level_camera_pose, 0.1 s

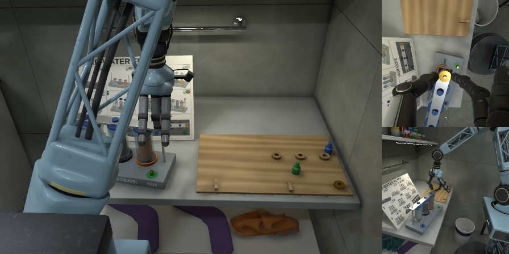R -106 578 858, 0 100 0, -6 0 -100, 27, tips 0 -27 176, 30 119 162, 0 23 178, -30 124 157. Base. Camera 780, -2 58 82, 100 3 0
R473645464500600500494500400027t500500500i500500500m500500500r500500500 B500500500

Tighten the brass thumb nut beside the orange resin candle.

R473645464500600500490500400011t500501500i500506494m500497500r500500501
